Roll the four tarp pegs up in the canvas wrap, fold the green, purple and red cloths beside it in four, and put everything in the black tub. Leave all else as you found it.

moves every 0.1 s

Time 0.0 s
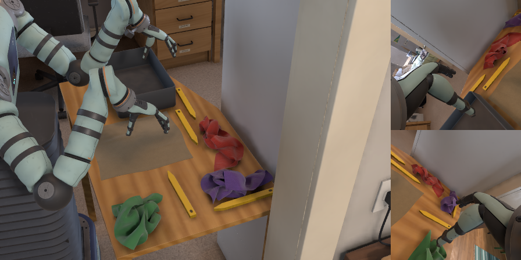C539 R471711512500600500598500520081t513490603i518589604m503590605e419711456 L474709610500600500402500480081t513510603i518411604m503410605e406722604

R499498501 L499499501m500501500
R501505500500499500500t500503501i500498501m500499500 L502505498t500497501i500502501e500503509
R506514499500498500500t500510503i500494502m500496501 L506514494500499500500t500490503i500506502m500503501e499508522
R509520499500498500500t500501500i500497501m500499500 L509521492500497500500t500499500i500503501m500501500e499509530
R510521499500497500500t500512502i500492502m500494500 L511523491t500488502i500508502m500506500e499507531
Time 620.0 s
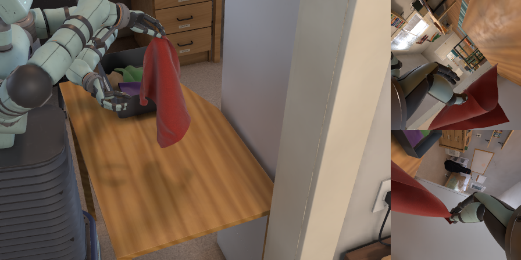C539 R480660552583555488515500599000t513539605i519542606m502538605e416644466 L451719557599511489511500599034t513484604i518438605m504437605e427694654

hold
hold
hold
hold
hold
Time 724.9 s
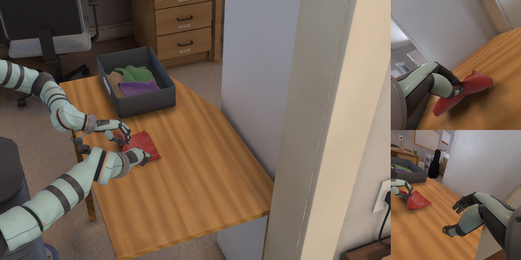C539 R462725491487589544579483559044t512511605i518567605m503568605e400692403 L447758555548588496416544468000t513465603i516453605m503453604e368742614

L507484504499500504500
L508482503498501505500
L509482504498500505500
L510482505498500505500
L510482505497500506500
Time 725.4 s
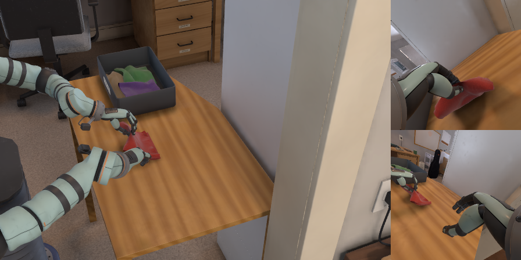C539 R462725491487589544579483559044t512511605i518567605m503568605e400692403 L452749557539592493412535467000t513465603i516453605m503453604e373737614

L511482505497500506500i501513495e512484499
L510482505498500506500e512483499
L509481505498500505500e511484498
L509481505498500505500
L508481505498500506500m501506498
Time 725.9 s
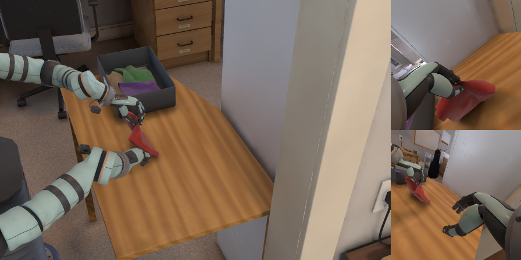C539 R462725491487589544579483559044t512511605i518567605m503568605e400692403 L458740560528595488409523466000t514466603i519454605m503453605e379728613

L508481506498500506500
L507481507498500505500m501506497
L507481508498500505500t501482492i497513494
L506481508498500506500
L504481508498500506500
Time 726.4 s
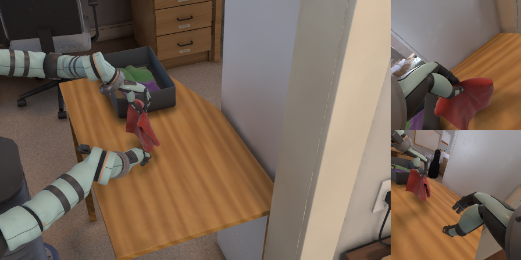C539 R462725491487589544579483559044t512511605i518567605m503568605e400692403 L462730563517597485407511466000t513466603i515453605m504454604e384721612

L502481508498500505500
L500481510498500505500
L498481512498500505500
L496479515498500504500
L495478519499499503500
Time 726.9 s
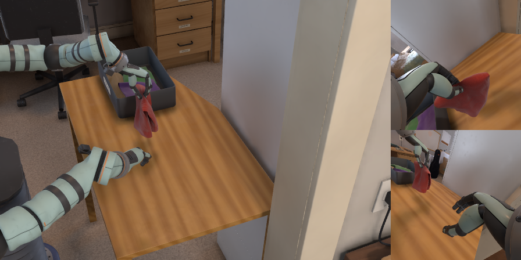C539 R462725491487589544579483559044t512511605i518567605m503568605e400692403 L462720570508598481406501465000t513466603i515454605m504454604e386713613

L494478521499500503500
L494480523499500504500
L494482525499500504500
L494485526498500504500
L493490526498500504500
